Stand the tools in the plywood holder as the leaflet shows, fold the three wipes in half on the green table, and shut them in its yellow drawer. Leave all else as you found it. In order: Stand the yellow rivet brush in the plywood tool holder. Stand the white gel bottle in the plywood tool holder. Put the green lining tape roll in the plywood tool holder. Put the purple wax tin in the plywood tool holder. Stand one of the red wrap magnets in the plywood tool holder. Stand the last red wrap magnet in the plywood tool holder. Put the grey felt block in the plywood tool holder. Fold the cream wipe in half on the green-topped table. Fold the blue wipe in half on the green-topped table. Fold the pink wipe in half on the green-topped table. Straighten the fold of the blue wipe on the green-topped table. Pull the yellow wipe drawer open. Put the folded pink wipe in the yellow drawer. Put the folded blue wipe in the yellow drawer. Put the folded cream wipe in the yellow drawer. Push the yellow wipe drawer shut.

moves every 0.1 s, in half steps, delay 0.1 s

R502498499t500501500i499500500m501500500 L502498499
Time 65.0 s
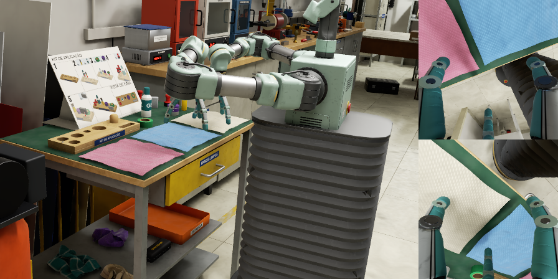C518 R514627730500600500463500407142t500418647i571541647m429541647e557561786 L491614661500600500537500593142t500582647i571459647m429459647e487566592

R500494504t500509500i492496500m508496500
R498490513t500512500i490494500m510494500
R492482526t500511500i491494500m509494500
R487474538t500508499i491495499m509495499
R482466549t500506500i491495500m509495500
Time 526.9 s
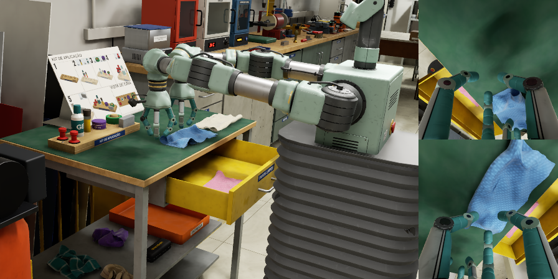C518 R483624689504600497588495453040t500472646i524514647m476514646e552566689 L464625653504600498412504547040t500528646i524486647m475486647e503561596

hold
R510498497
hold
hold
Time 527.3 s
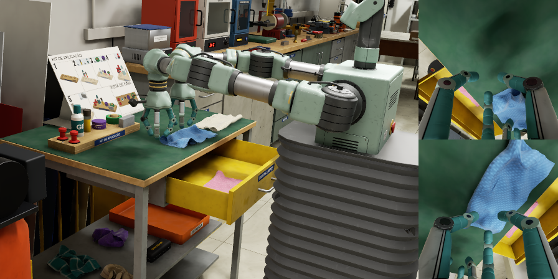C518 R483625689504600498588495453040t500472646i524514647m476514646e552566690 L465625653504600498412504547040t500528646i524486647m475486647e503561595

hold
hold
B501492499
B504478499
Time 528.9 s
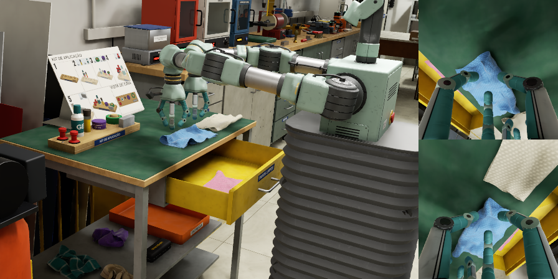C518 R494624720504600498588495452040t500472646i524514647m476514646e563566721 L475625684504600499413504548040t500528646i524486647m475486647e512561627

hold
hold
L503496494
hold
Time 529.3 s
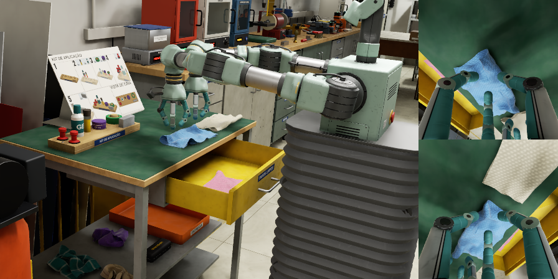C518 R494624721504600497587495452040t500472646i524514647m476514646e563566721 L475625685504600498413504548040t500528646i524486647m475486647e513561627

hold
hold
R505502497t500495500i504503500m495503500 L503502498t500505501i504498500m496498500
R505506493 L503506498
R504514486i504502500 L503514498t500504500i504498500
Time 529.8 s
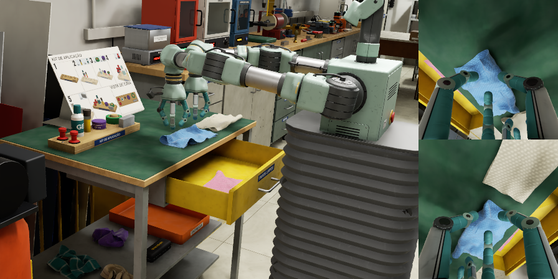C518 R494625720504600497587495452044t500470646i526515647m474515647e563566721 L475625685504600498413504548044t500530647i526485647m474485647e513561627

R504518484 L502520499
R504524484 L501524497500498500500
R505528485 L501528497
R505530488501498502500 L503528498
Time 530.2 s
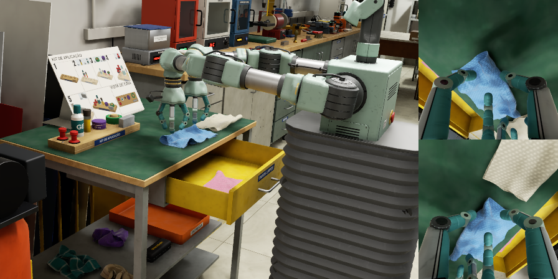C518 R494628718504600497587495452050t500467646i529516647m471516647e563568721 L475629685504600498412504548049t500533646i528484647m471484647e513563627

R505530493 L503526498
R505524497 L503520498
R506518499 L505514497
L505508497
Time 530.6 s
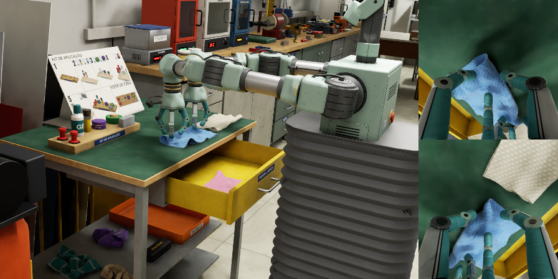C518 R494634717503600498588496453050t500467646i529516647m471516647e563572721 L475634685504600498412504548050t500533646i529484647m471484647e513567628

hold
R503498498
hold
hold
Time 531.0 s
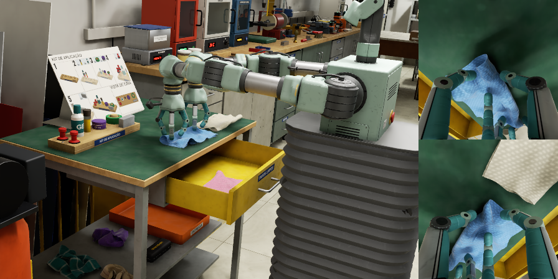C518 R494634717503600498588496453050t500467646i529516647m471516647e563572721 L475634685504600498412504548050t500533646i529484647m471484647e512567628

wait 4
R503496498
hold
hold
hold
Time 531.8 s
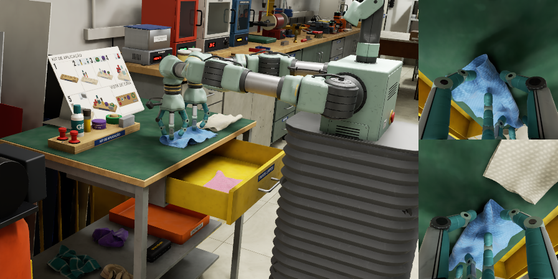C518 R494634717503600498588496453050t500467646i529516647m471516647e563572721 L475634685504600498412504548050t500533646i529484647m471484647e512567628

R504498500 L503498498
R504504500 L505504497
R506510499 L505512497
R506516499 L505516497
R506514499 L503516498
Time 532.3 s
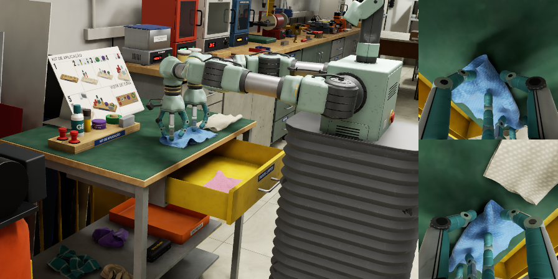C518 R494636717503600498588496453050t500467646i529516647m471516647e563573720 L475636685504600498412504548050t500533646i529484647m471484647e512568628

R506512499 L503514498
R506510499 L505512497
R506508499 L505508497
R506506499 L505506497
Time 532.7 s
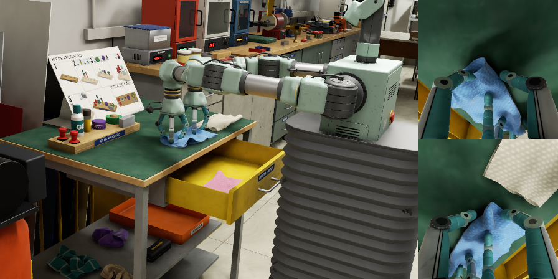C518 R494638717503600498588496453050t500467646i529516647m471516647e563574721 L475638685504600498412504548049t500533646i528484647m471484647e513570628

R503504498
R503504498
hold
Li500499500
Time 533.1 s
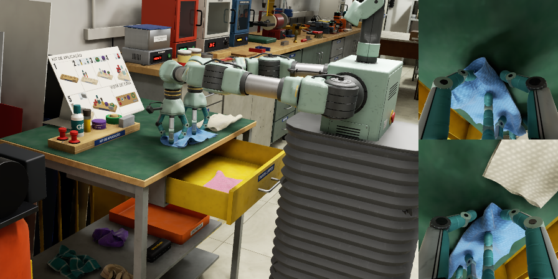C518 R494639717503600498588496452050t500468646i529517647m471517646e563575720 L475638685504600498412504548049t500533646i528484646m471484647e513570628

Rm501500500
Rt500499501 Lm501499500
Lt500500501i500498501
hold
Rt500504500i496497500m504497500 Lt500496501i497501501m505502500
R506502499t500505500 L503502498t500495500i496502500
Ri496497500 L505502497499500498500t500494500m504503500
R506500499t500505500i495498500m504497500 L505500497t500493499i495503500m505503500
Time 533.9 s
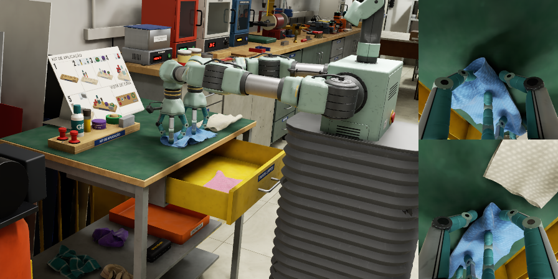C518 R494638717503600498588497452045t500469647i526515647m474515647e563575720 L475638685503600498412504548045t500530647i528484647m475485647e513570628

Rt500506500i495498500m504498500 Lt500493500m504503500
R507500496i495498500m504498500 Lt500494500i495503500m505503500
Rt500506500i495497500m504498500 Lt500494500i495503500m505503500
R507500496t500506499i495497500m504497500 Lt500494500i495503500m505503500
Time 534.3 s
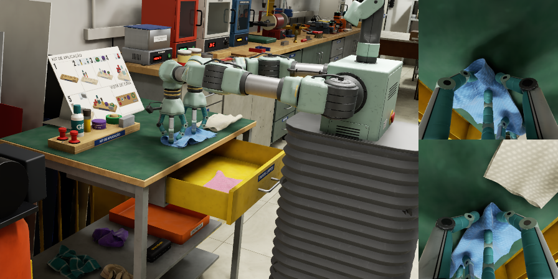C518 R494638717503600498588497453035t500474647i521513647m478513647e563575721 L475638685504600498412504548034t500523647i524486647m479488647e513570628

Rt500507499i495497500m504497500 Lt500494500i495503500m505503500
Rt500506500i495497500m505497500 L504498500t500494500i494503500m505503500
Rt500505500i495497500m505498500 Lt500494499i494503499m505503499
Rt500505500i494497499m505498500 Lt500494499i494504499m505503499
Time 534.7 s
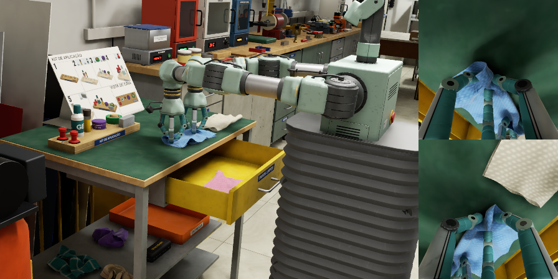C518 R494638717503600498588496453025t500480647i517510647m481510647e563575720 L475638685504600498412504548021t500516647i520488647m485491647e513570629

Rt500506500i494496499m505497500 Lt500494500i494504500m505503500
R503500498t500506500i498499499m506497500 Li495503500
Rt500506499m506497499 L505500497t500495500i494503500m505503500
Rt500506500m506496499 Lt500493499i493504499m506504499
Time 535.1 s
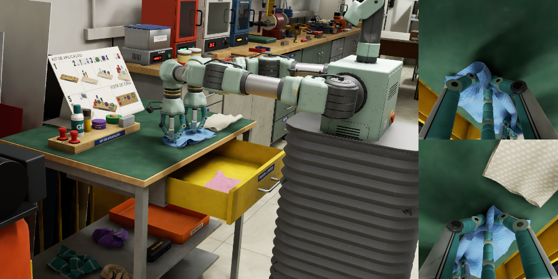C518 R494638717503600498588496453015t500487647i513508647m485509648e563574720 L475638685504600498412505548013t500511648i516491648m488492648e513570629

R505500501t500505500m507496499 L503500498t500493499i493504499m502502499
Rt500505500 Lt500493497i492505496m507505496
R504500502502500499500t500506500m502499499 Lt500485492i483510490m517511490
R504500502t500506500 L503500498t500478487i475515483m526516482
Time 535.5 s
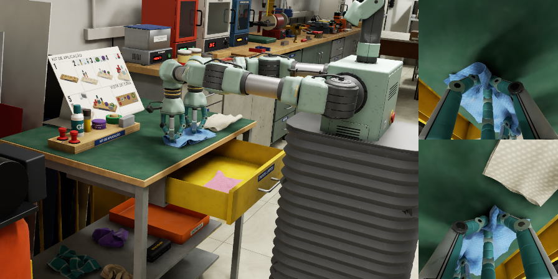C518 R494638716503600497588496453009t500492647i514509647m488507648e563574720 L475638685504600498412505548007t500508648i512492647m489493648e513570629

Rt500507499 Lt500478486i475516482m527517480
Rt500506497i494496498m509494496
R505498501t500512492i485490492m519488490 Li477515483
Rt500519487i477485485m527484482 L502500496t500479487
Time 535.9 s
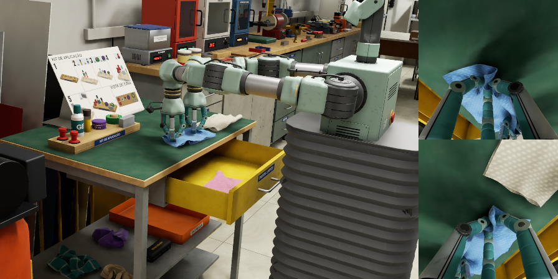C518 R494638717504600498588496453007t500496648i513509647m487508648e563574720 L475638686504600498412505548003t500507647i509493646m491494647e513570629

Rt500520486i477485483m528483480
R506500503
Ri478486484
Rt500519488
hold
hold
hold
hold
hold
R506502503
hold
R506500503
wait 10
R508494502 L504494495
R510488501 L508488493
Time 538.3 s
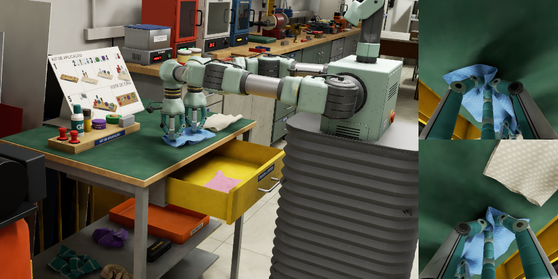C518 R494638716504600498588496453004t500496646i511508646m489507647e563574720 L475638686504600498412505548003t500507647i509493646m491494647e513570629

R513478499 L511478491
R515470498 L514468488
R520460495 L515458487
R521452492 L519450485
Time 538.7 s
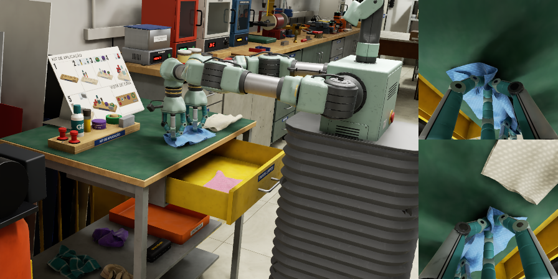C518 R495636716504600498588496453004t500496646i511508646m489507647e564573722 L476636685504600498412505548003t500507647i509493646m491494647e512568627

R526444492 L522446485499498503500
R526442489501500502500 L525442483
R529440490 L527440482
R531440489 L528440481
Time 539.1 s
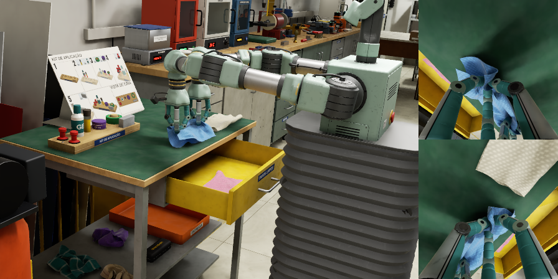C518 R498628714503600498588496453004t500496646i511508646m489507647e566568727 L479628683503600498412504547003t500507647i509493646m491494647e510562622

R531440489 L530440480
R531440486 L532442479
R531440486 L534444478501500502500
R536442486 L536446479
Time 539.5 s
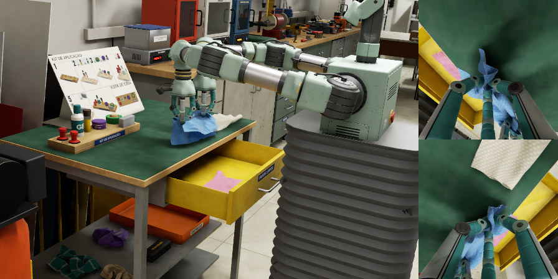C518 R503618712503600498588497453004t500496646i511508646m489507647e570561732 L485618680503600498412503547003t500507647i509493646m491494647e509553615

R541448488 L542450480
R549454488 L547454482
R554462490501502502500 L553462483
R561470493 L557470486
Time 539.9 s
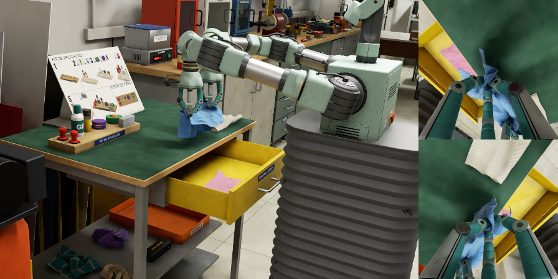C518 R508611710503600498588497453004t500496646i511508646m489507647e573557735 L490611678502600499412502547003t500507647i509493646m491494647e509549611

R564478495 L560476488
R565484497 L564482491
R566490499502500499500 L565488493
R566494499 L565494493499500503500
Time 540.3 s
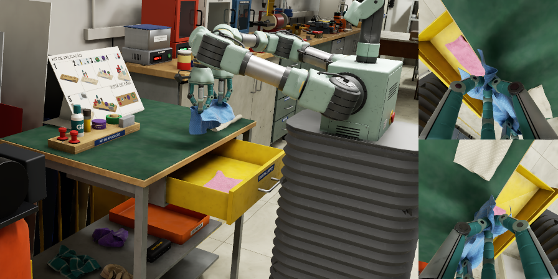C518 R518607708502600499588498452004t500496646i511508646m489507647e579555742 L500607677502600499412502547003t500507647i509493646m491494647e509546607

R566496499e531510533 L565496493
R566496499 L565496493
R566496499500500500500 L565496493
R569498499 L566498494
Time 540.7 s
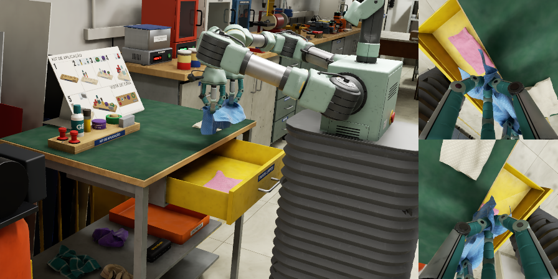C518 R529607708502600499588498452004t500496646i511508646m489507647e586556749 L512607676501600499412501547003t500507647i509493646m491494647e509545606

R568500498 L566500494
R568504498 L565504493
R567508496502500499500 L564508491
R564512495 L563512489
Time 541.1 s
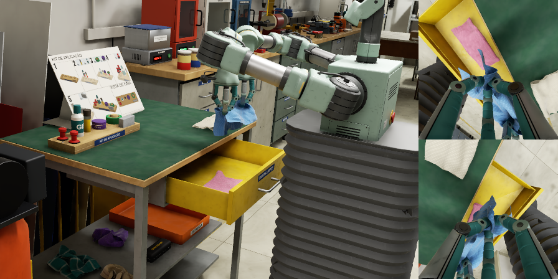C518 R538607707501600499588499453004t500496646i511508646m489507647e590557753 L521607676501600499412501547003t500507647i509493646m491494647e509545607

R562518492503500501500 L562518487500500500500
R561522493 L559522487
R560528491 L557528486501500502500
R557530490 L555530487
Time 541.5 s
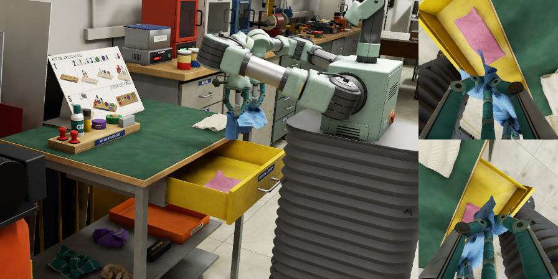C518 R549611706500600500588500453004t500496646i511508646m489507647e596561758 L532610674501600499412501547003t500507647i509493646m491494647e508548609

R554534490 L554534485
R551536489500502500500 L551536484
R549536488 L548536484
R547534489 L544536484
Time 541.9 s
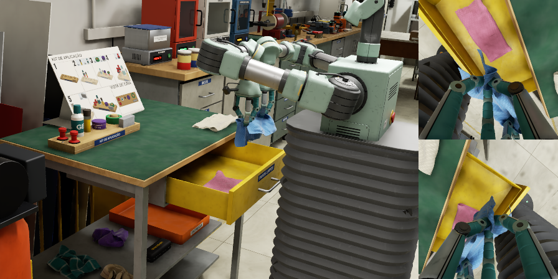C518 R557616705500600500588500453004t500496646i511508646m489507647e598565760 L540615673500600500412500547003t500507647i509493646m491494647e508551610

R541528490 L539530487
R534524492 L532526488
R527518494 L526520489
R520512495 L520514491
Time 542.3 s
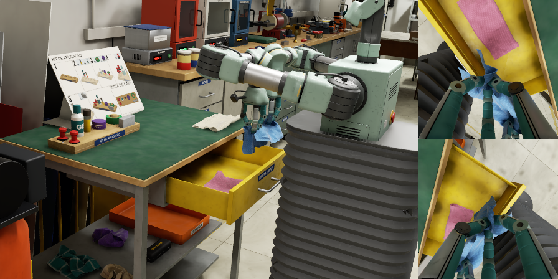C518 R564621703500600500588500452004t500496646i511508646m489507647e601569761 L546621671500600500412500547003t500507647i509493646m491494647e508555613

R512506497 L512508493
hold
R504500500
hold
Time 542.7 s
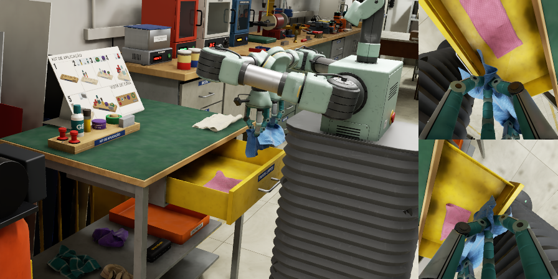C518 R566623702500600500588499452004t500496646i511508646m489507647e601571762 L549623671500600500412500547003t500507647i509493646m491494647e508557614

hold
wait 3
R502500499 L501502495
R502506499 L501508495
R502514499 L501516495
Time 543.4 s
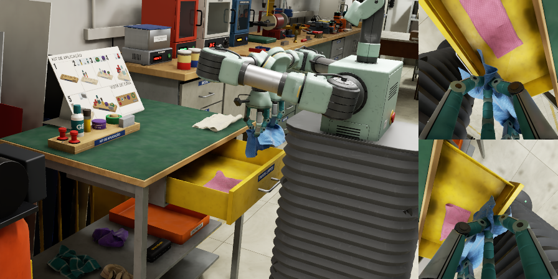C518 R566624702500600500588499452004t500496646i511508646m489507647e601571762 L549623671500600500412500547003t500507647i509493646m491494647e508557614

R502522499 L500522496
R502530499 L500528496
R502536499 L501534497
R501540497503500501500 L501540497
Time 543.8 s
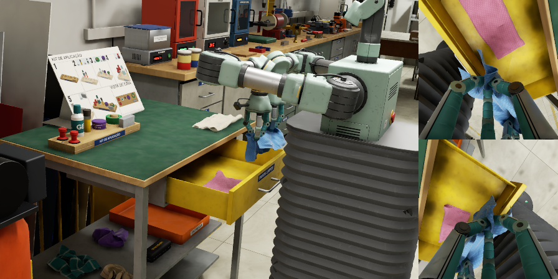C518 R566628702500600500588499452004t500496646i511508646m489507647e601574762 L549627671500600500412500547003t500507647i509493646m491494647e508560614

R501544497 L501544497
R499546498 L499546498
R499548498 L499548498
R496546500 L494546501
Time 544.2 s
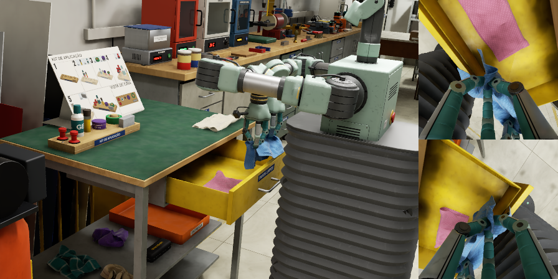C518 R566635702500600500588500452004t500496646i511508646m489507647e601578761 L549635670500600500412501547003t500507647i509493646m491494647e507565615

R492546502 L492546502501500502500
R487544505 L485542506
R483542507501500502500 L483540507
R480540509502500503500 L478538510502500503500
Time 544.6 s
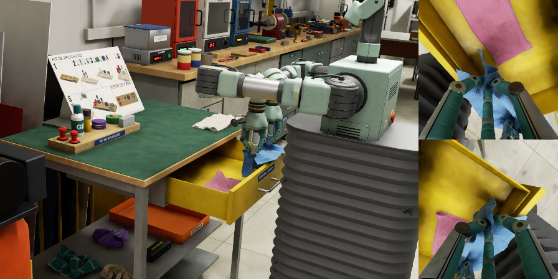C518 R564643703500600500588500452004t500496646i511508646m489507647e602583761 L547643671500600500412500547003t500507647i509493646m491494647e507570616

R476536511503500505500 L476538511503500505500
R475536512503500505500 L475536512503500505500
R473536513503500505500 L475536512503500505500
R473536513503500505500 L475534512503500505500
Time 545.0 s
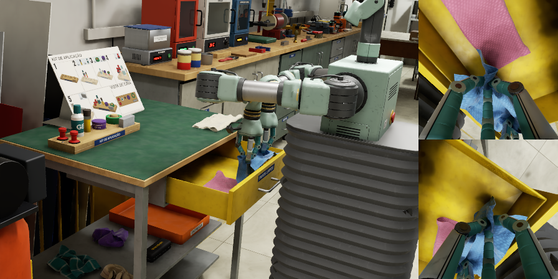C518 R560650705498600502588502452004t500496646i511508646m489507647e602587760 L543650674498600501412498547003t500507647i509493646m491494647e507574616

R473536513504500507500 L475536512504500507500
R475536512504498507500 L475534512
R475534512504498507500 L473534513504500507500
R475534512503500505500 L473534513
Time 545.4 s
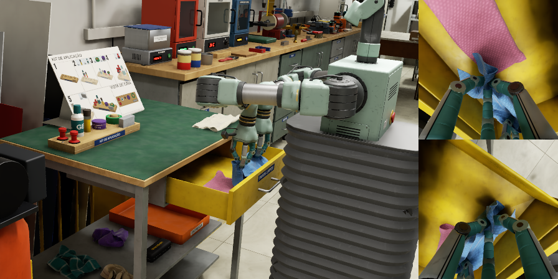C518 R554657708494600504588507453004t500496646i511508646m489507647e602591759 L538657676494600503412494547003t500507647i509493646m491494647e508578616

R473534513503500505500 L473534513504500507500
R471534514504500507500 L473532513
R471532514504500507500 L471530514504500507500
R472528516504500507500 L471528514
